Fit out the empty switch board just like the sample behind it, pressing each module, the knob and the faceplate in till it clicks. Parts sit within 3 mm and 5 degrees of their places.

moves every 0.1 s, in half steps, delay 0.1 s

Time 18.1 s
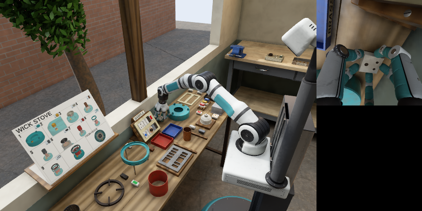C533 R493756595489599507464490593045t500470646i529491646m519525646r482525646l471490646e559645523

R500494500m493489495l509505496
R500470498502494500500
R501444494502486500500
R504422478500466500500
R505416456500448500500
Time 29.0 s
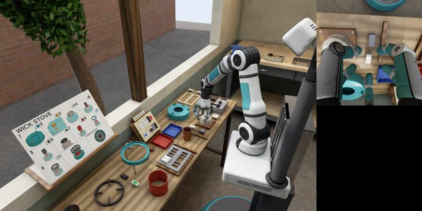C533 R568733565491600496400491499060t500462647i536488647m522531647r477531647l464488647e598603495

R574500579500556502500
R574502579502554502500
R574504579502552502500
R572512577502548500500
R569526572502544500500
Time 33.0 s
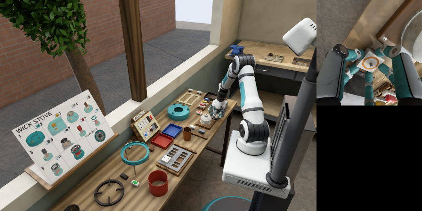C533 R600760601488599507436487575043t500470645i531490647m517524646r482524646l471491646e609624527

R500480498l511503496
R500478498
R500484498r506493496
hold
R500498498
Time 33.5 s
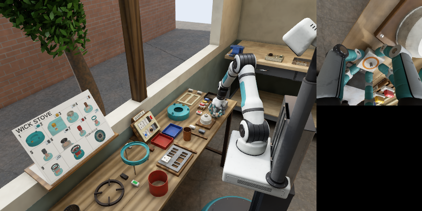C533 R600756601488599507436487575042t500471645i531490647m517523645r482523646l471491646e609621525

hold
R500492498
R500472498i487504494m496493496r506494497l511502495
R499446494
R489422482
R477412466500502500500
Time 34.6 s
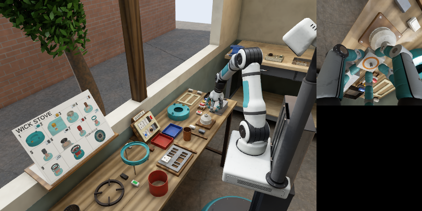C533 R589733586488599508436486576042t500471645i531490646m517523645r482523645l471491646e606606503

R442496413
R439498415500502502500
R439498415
R440498413
R442498413
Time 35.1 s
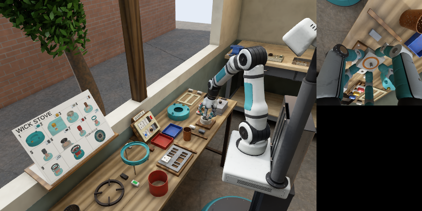C533 R573732562489599508438486577042t500471645i531490646m517523645r483523645l471491646e603599486

R441500415498502502500
R439500415
R439498415t500505498r506495498l511500496
R441498415
R441498415500502500500
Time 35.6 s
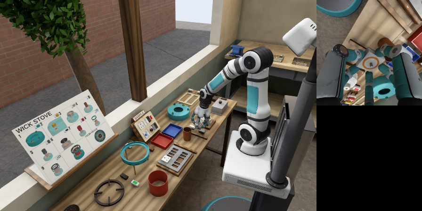C533 R556732538489599508439487578042t500471645i531490646m517523645r482524646l471491646e603597474

R439498415
R439500415498502502500
R439500417
R441500417
R441504417
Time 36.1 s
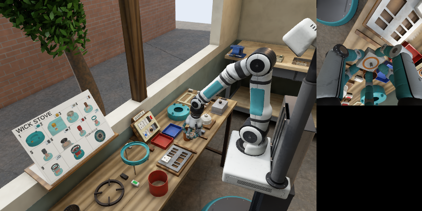C533 R540732514489599509440486579042t500471645i531490646m517523645r482524646l471491646e603596467

R441516417
R442528421498502502500
R452546435
R464562451
R480562474
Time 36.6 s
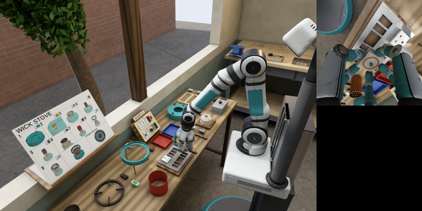C533 R525738492489599509441486579042t500471645i531490646m517523645r482524646l471491646e593597467

R493552493
R500528500
hold
R504498501
hold
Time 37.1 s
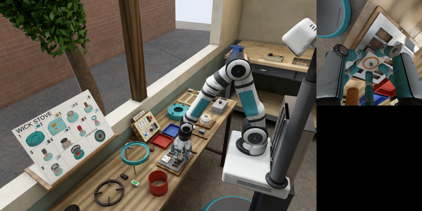C533 R522749488488599508441487579042t500471645i531490646m517523645r482523646l471491646e581601470

hold
Ri487503495r506496497l511499496
R503500505
hold
hold
R502498502
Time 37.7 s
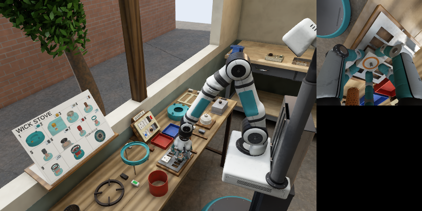C533 R522749489488599508441487579042t500471645i531490646m517523645r482523646l471491646e581601470

hold
hold
R502502500504500503500
R502506500505500505500
R504506499
R504504501
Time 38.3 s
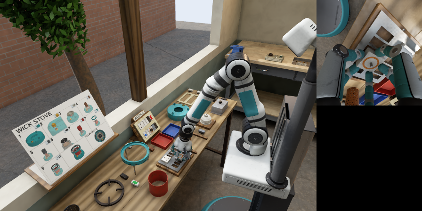C533 R522750489486599510441484579042t500471645i531490646m517523645r482523646l471491646e581601470

R502504500
R502506500
R502506500
R502504502
hold
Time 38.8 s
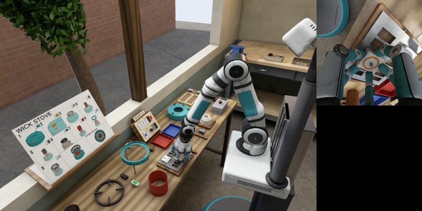C533 R522752489486599510441484579042t500471645i531490646m517523645r483524646l471491646e579602470

Rt500506498i486503495m497494498r506497498l511499496
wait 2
Rt500503499i493502498m498497499r503498499l506499498
Rt500499500i499500500m500500499r500499500l500500501
Ri501500500m500501500r499500500l499500500
Rt500499500m500501500r500501500
Rm501501500r500501500l499499499
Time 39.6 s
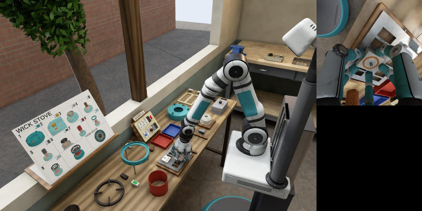C533 R522752489486599510441484579044t500469646i533489647m517524645r482524646l470491647e579602470

Rt500499500i501500500m501501500r499502500
Rt500496500i504498499m503503500r498504500l496498500
hold
Rt500496500i502499499m503504500r497504500l496499500
Rt500497501m502503501
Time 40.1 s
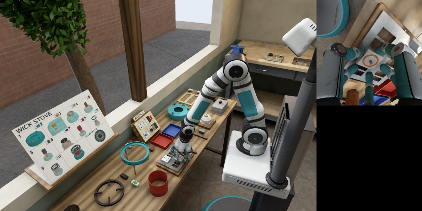C533 R522752489486599510441484579051t500466646i536488646m520526645r480527646l467489646e579602470

R502494500i499500500m502503501r498502500
R502486500t500498501
R502482500498500498500t500503501i498501501m499499501r502498501l502501501
R500482500493500493500t500506500i495502500m496495500r504494500l506502500
R498486500492500488500t500510499i492503500m494493500r506492500l509503500
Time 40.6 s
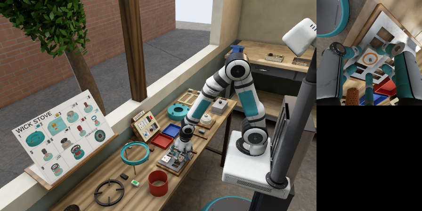C533 R522750489487599510441484579058t500463647i536488646m522530646r478530646l465489646e581601470

R496494501490500488500t500511500i490503500m493491500r507491500l511503500
R498498502490500488500t500511500i489504500m493491500r507491500l511503500
R498498500490500488500i489504500m494491500r506492500l511503500
R498498498493500491500t500505500i495502500m497496500r503495500l505502500
Rt500504500i495502500m497496500r502497500l504502500
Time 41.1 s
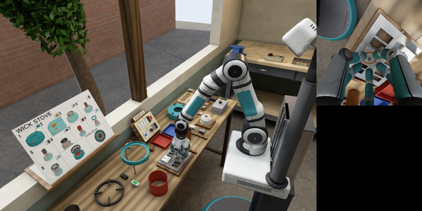C533 R521749488497600502440497580031t500477647i524492647m514519647r486519647l477492647e578602471

Rt500503499i497501498m498497498r502497498l503501498
R504500501t500506497i492503496m495493496r506493496l508503496
Rt500501500i498500500m500499500r501500500l501500500
Rt500499501m501501501
Ri502499502m502503502
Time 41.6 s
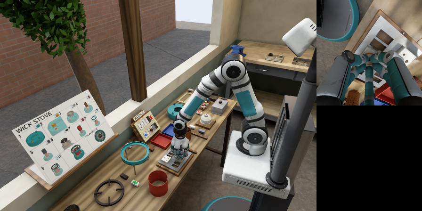C533 R521749488500600500440500580014t500484645i516495644m509512645r491512645l486496645e577603472

R502500502
R502502502
R502506500r499500500
R502510500
R502512500
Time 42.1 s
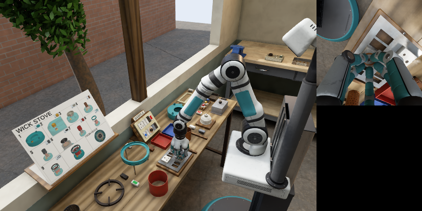C533 R521750488500600500440500580019t500482647i517494646m511514646r490515647l483495646e576603472

R502514500
R504514501
R504522501
R504528501
R502530500t500499501l499500501
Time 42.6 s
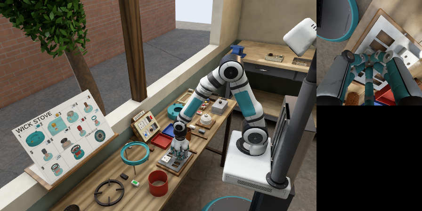C533 R521751488500600500440500580019t500482646i517494646m511514646r489514646l483495646e574604473

Rt500499501i500500501r500500501
Rm500500501l499499501
hold
hold
R502504500t500495501i504499501m502503501r498503501l495498501
R504480503
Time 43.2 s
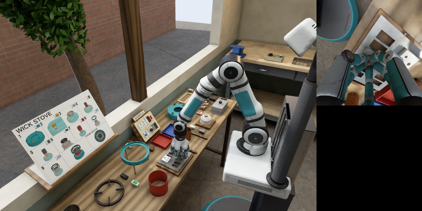C533 R521751488500600500440500580019t500482646i517494646m510514646r489514646l483494646e574604473

R507456507500498502500t500492501i507498501m505506501r496506501l493498501
R517444519500494502500t500493500i507498500m505507500r496507500l493498500
R533450546500490502500t500492500i509497500m506508500r495508500l492498500
R547460571499484504500t500491500i510497500m506508500r494509500l491497500
R559474585497482506500m505506500l493498500
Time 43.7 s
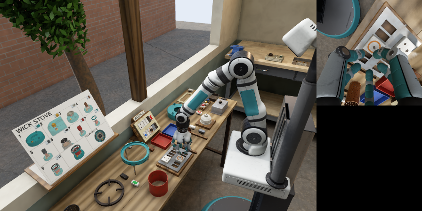C533 R524742493499600500436500577038t500472647i525492647m516522647r485522647l474492647e585600471

R560486589497480506500
R562494592499478504500
R562498590499476504500
R562500590497476504500
R562500592497476504500
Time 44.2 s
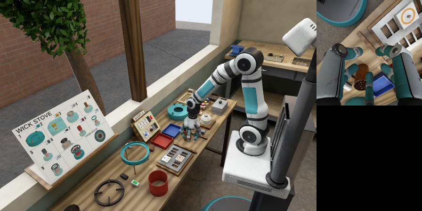C533 R541738519493600495421498561053t500465647i533490647m521528647r480528647l468490647e594598476

R560502591497476504500
R560504589497478504500
R560508591497478504500
R558516589498480502500
R554534578498482502500
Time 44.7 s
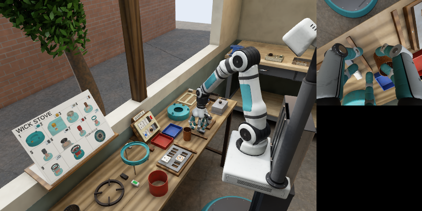C533 R557739544491599490410496543053t500465647i533490647m521528647r480528647l468490647e595601489

R544550564500484502500
R528554541500488500500
R513548518500494500500
R504528503
hold
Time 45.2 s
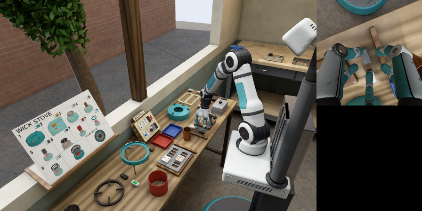C533 R565752556491599487406495533053t500465647i533490647m521528647r480528647l467490647e594609506

hold
hold
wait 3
R501500496
hold
R500498498
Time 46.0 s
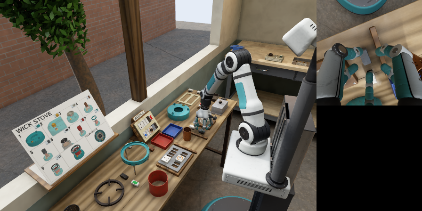C533 R565752556491599487406495533053t500465647i533490647m521528647r480528647l467490647e593609506

R500498500500498500500
hold
R502510498
R502530500500498500500
R500538500
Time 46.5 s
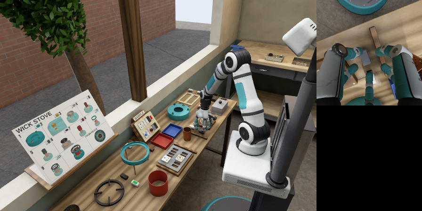C533 R565753556491599487405495532053t500465647i533490647m521528647r480528647l467490647e593610507

R500530500
R500518500
hold
hold
Rt500503500i497501500m498498500r501497500l502501500
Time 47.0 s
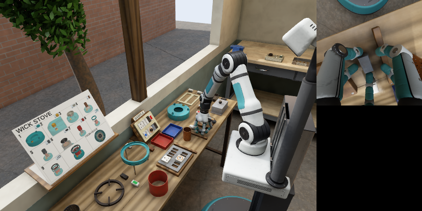C533 R565760557491599487405496531053t500465647i533490647m521528647r480528647l467490647e591613512

Rt500503499i497501499
R502498498t500505498i493502498m496495498r504494498l506502498
Rt500502500i498501500m499499500r502498500l502500500
Rt500501500i499500500m499499500r501499500l501500500
Rt500504499i496501499m497496499r503495498l504501499
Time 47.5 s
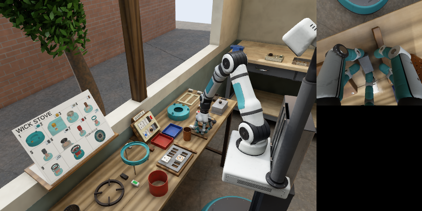C533 R565760556491599487405495531045t500469646i528491646m518524646r482525647l471491646e591613512

Rt500507497i492502496m494492496r506491495l508503496
R500494498r505492496
R500488498t500507498i494502498r505491497l506502498
R502480498i497501500r503491498
R502478498m499499500r503491497l502500500
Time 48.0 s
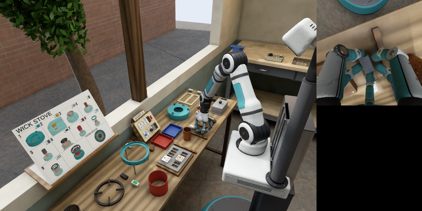C533 R565759556491599487405495531038t500470646i521493643m513518643r484525646l478493643e592613511

R500486498
R500494500t500505498i501500500m500501501r502491497l501500500
Rt500504498i503499501m502503502r500493498l499500501
Rt500503499i505499502m503504502r499494499l498499501
R500494498t500502499i505498502m503504502r499496499l497499501
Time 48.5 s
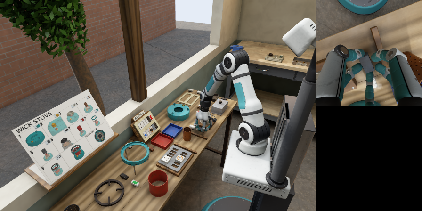C533 R565756556491599487405496531038t500470647i520493644m513518644r484524647l477493644e592611509

R500472498t500503499i503499501l498499500
R497448493m501500500r502496498l499500500
R486432475t500506498i497501499m498497499r504493497l503501499
R473428453t500507497i495502498m497496498r505492496l505502498
R459442432t500507497m497496498
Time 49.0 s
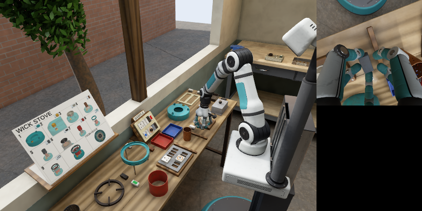C533 R564746554491599487405495531041t500470647i524492645m515520645r482524647l475492645e594606501

R450462421498498502500r505491497
R445480416r503491497
R443492415l502500500
R444498413
R444498413498500502500t500506498i501500500m501501500r502491497l501500500
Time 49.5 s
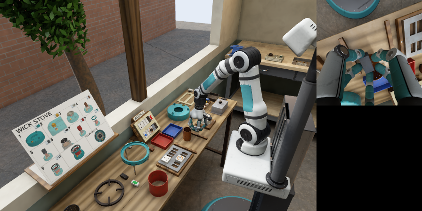C533 R550737533491599487405495531037t500471646i520494643m512517643r483524647l477493644e595600485

R444500413t500505499i502499501m501502501r501492498
R446502414t500504499r501493498l500499500
R446506414i503499501m502502501l499499500
R445514416497498504500t500503498i503499501m502502501r501495498l498499500
R450528425t500503499m502503502l498499501
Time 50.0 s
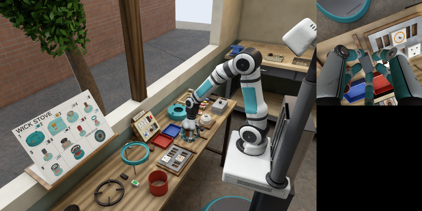C533 R536737511491599487405495531039t500470647i521493644m513518644r482524647l477492645e593599476

R460540436498500502500t500503499i503499501r502496499
R476548461t500506498i498501499m499499499r504493497l503501499
R490546486t500507498i496501499m497496498r505492497l505502498
R498528498t500506498i497501499m498497499
Rt500505498i499500500m500499500r503493497l501500500
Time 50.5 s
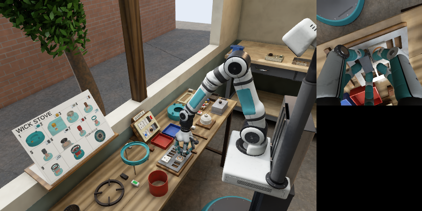C533 R526748495490598486405495530039t500470647i522493644m514519644r482524647l477492645e582602477

Rt500504499i502499501m501502501r501494498l498499501
Rt500503499i503499501m502503501
Ri503499501m502503501r501495499l498499501
Rt500503499i503499501r501496499
R504498503t500502499m501502501r501497499l498500500
